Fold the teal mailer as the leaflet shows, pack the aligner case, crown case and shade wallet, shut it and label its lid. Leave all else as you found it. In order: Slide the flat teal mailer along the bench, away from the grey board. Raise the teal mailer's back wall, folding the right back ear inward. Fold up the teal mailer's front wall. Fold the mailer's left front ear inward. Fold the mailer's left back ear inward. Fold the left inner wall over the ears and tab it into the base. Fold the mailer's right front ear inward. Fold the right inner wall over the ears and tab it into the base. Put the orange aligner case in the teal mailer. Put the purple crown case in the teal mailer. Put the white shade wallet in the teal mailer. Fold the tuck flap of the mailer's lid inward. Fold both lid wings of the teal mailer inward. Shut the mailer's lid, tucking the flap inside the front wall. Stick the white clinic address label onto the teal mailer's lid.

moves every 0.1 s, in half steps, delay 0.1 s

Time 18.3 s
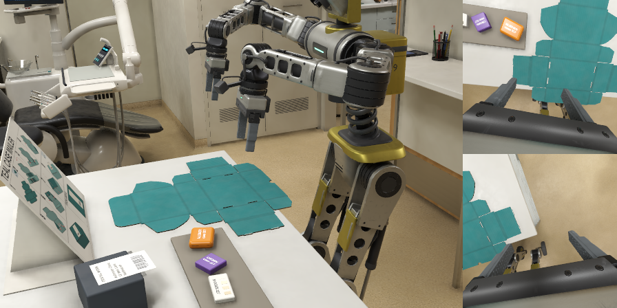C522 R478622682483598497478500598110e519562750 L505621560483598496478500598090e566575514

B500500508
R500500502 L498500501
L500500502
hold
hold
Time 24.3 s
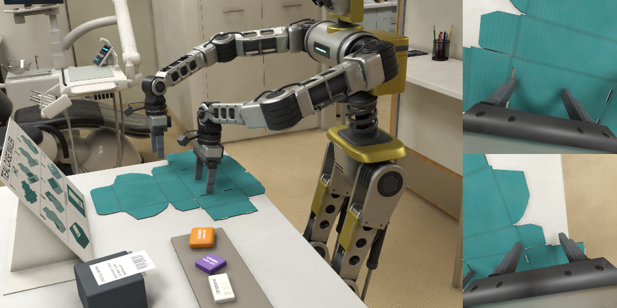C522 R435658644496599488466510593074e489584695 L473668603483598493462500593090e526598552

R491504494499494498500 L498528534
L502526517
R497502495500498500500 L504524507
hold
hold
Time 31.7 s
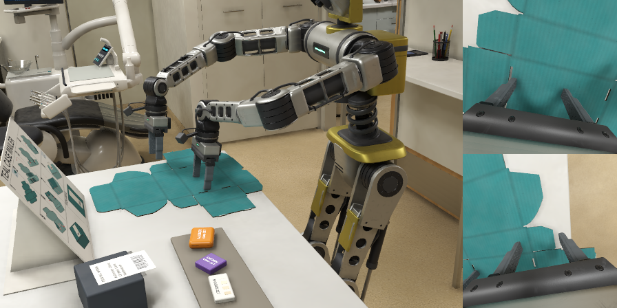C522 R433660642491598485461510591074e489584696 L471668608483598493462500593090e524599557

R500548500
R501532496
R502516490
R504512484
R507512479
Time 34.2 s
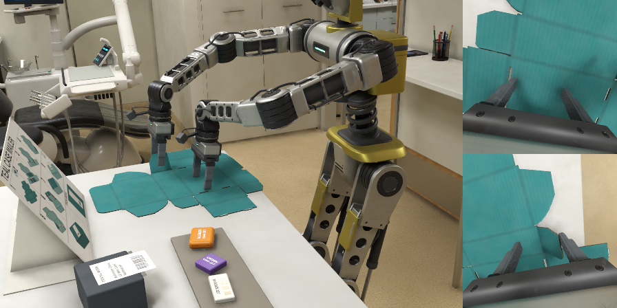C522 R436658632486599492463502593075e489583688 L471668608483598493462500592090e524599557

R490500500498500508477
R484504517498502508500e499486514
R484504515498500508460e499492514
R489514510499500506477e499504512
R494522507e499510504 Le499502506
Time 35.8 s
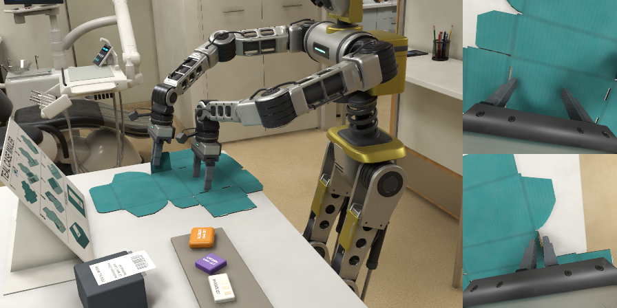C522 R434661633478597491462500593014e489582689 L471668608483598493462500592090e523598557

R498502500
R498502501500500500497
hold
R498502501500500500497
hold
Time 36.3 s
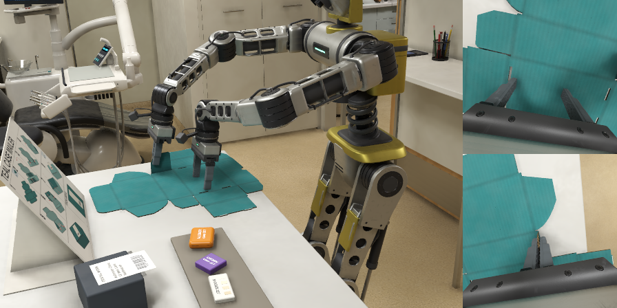C522 R434661633477597491462500593004e489582689 L471668608483598493462500592090e523598557

hold
hold
R505492503
R515482506500498500504
R527474507500496498500
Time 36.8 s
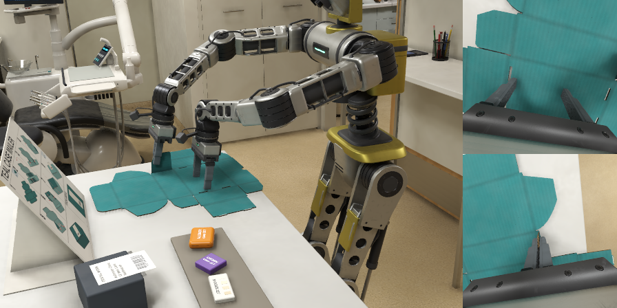C522 R434660634476597491463500593002e489582690 L471668609483598493463500593090e523598557

R537470509501496496504
R543474510501496496504
R547482511
R549490512e504474528
R553496511
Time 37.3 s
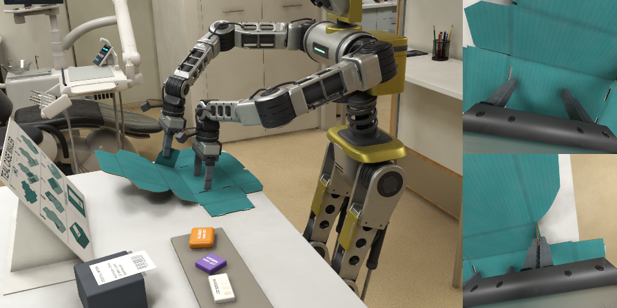C522 R442655638475596491463499593004e490575699 L472668609483598494465500593090e523598557

R553504511
R553514511502496492504
R553526511
R549538510
R535554506
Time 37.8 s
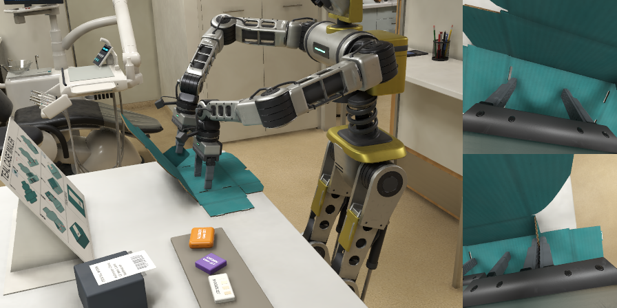C522 R452656642474596490463499593004e491571706 L472668609484598494465500593090e523598557

R522568501
R509576496
R501574494e496534483
R501560496e496528483
R501550496e495524485
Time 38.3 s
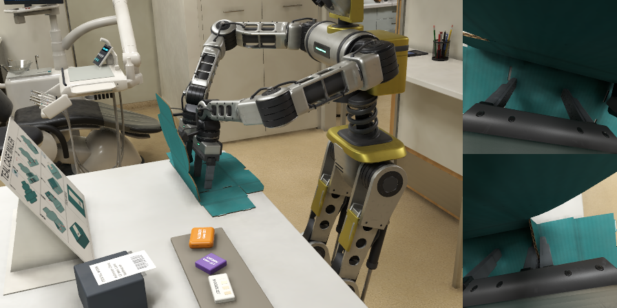C522 R456666643476597490463500593003e490576706 L472668609483598493463500593090e523598557

R499540496e497518485
R499532496
hold
hold
R499532496501498496490 L510496500
L523470506500500500478
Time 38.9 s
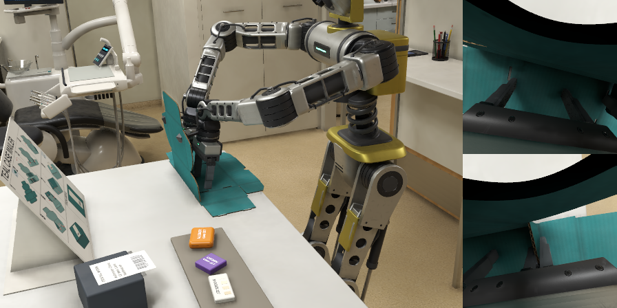C522 R456667643476597491462500593003e490577705 L472668609483598493463500593090e523598557

L546454513498500508500
L572458517494500515466
L588468519493500519500
L594474520491502520478e502488490
L594480520489502520500e494492509
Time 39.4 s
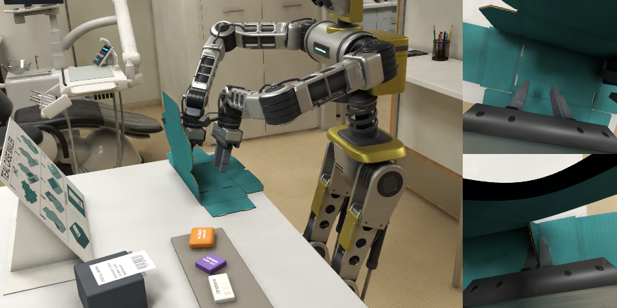C522 R456667642476597490462500592003e490577705 L487658613474596490463499593042e525595551

R502532499499498496500 L589488523489502520492e487504528
R504532499495500495500 L573502520483502521500e480514551
R506532499491500494500 L557514518477502519496e475518572
R508532500490502491500 L549520520473502518500e470506592
R510532500490502491500 L547524519473502516495e471494602
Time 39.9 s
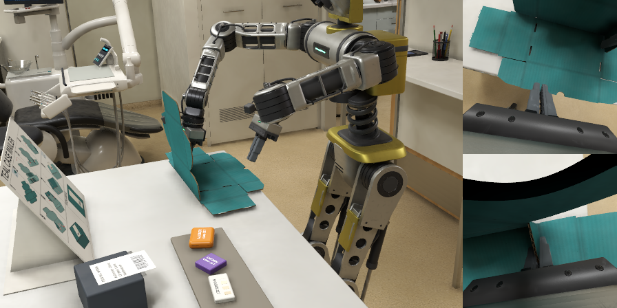C522 R456667642477597488462503592003e490578707 L510656618455586478465505593004e522596560

R512532501488502491500 L534526514480502516500e480488594
R514530501488502491500 L519530507485500511500e489492571
R518530502490504491500 L500536500491500504500e497504536
R518530502490504491500 L485536494e501508504
R520530503 L478524491500500500500e500502490
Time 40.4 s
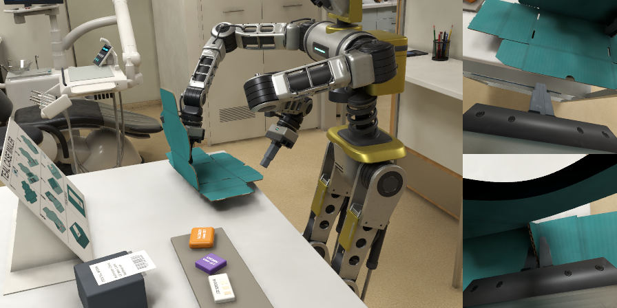C522 R456667642481596478463513592002e491579712 L517663621444575464464517592000e517595581

L474510490
L472502489
L474498490
L482494496503500497500
R518532502503502497500 L491490502505500495500
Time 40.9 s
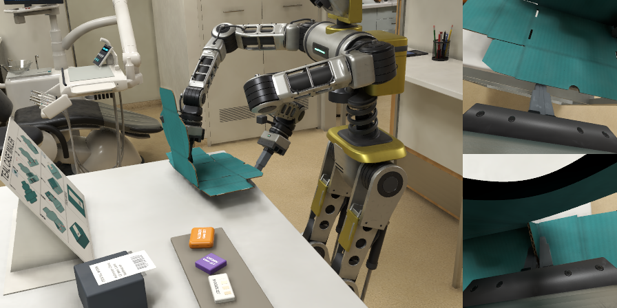C522 R456667643482595476464516592002e492580713 L511666618444575464464517592000e517594578

R518532502507502498500 L492488506512498493500
R518532502510502500500 L487488511517498488500
R518532504514502501500 L483486512520498486500
R518532504518500502500 L476484513522498485500
R518532504518500502500 L469484511525498483500
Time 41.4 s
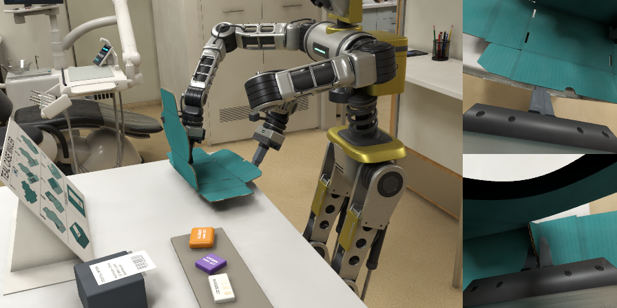C522 R456667642479596481465510593003e491579710 L509664620453584473464510593000e518591570

R517532506516500502500 L461480509525498481500
L453476507520500476500
L450472502515500471500
L450474496514500468500
L449482490514500468500
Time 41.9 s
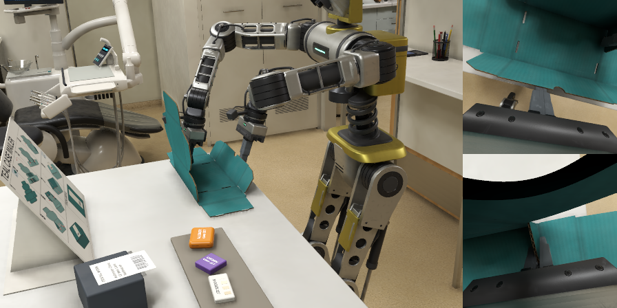C522 R456667642476596490465500594003e490577706 L500658622472595489464501593000e521587558

L446494485514500468500
L445506483513500472500
L447518479509500481500
L453528481504500491500
L462536487501500496500
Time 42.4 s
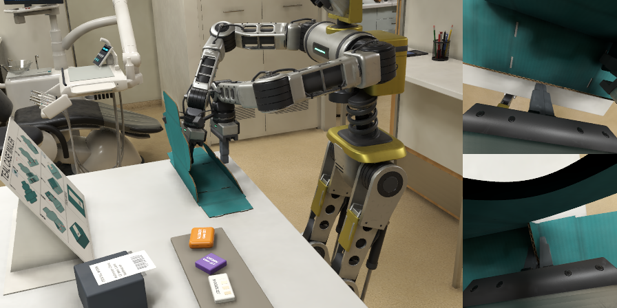C522 R456667642475596491465500594003e490577706 L488657618498600499464500593000e522589556

L473538492
L479540493
L481548493
L483546494
hold
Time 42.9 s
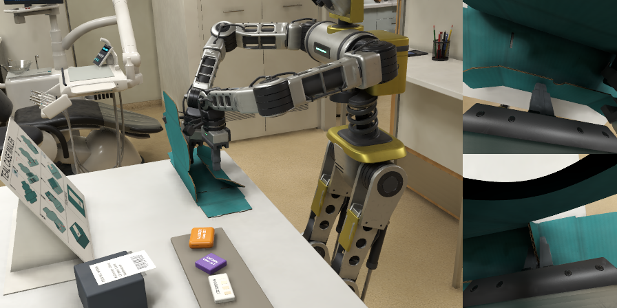C522 R456667643475596491466500594003e490578705 L483661616500600500464500593000e522592558

hold
hold
hold
L507500498
L527468498
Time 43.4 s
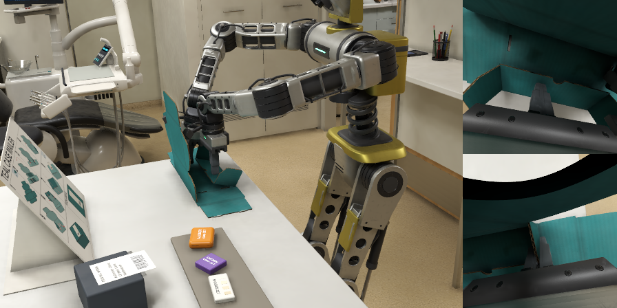C522 R456667643475596491466500594003e490577706 L481664616500600500464500593000e522593558

L557458495499500504500e514470460
L577464489498500510500e520472451
L579492478505500512500e534488436
L571518470513502513500
L556526472516502512500
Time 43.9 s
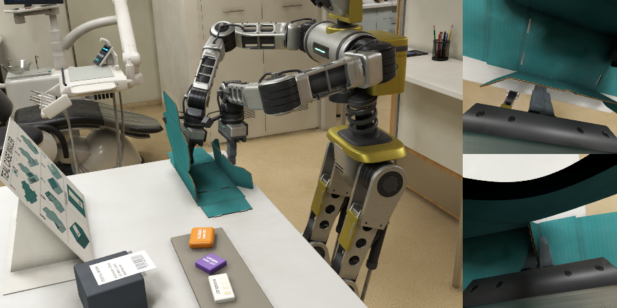C522 R456667643475596491465500594003e490577706 L496657613493600501464497593000e526588547

L539522483513500507500
L518512492
L505504497502500500500
L500502500
hold
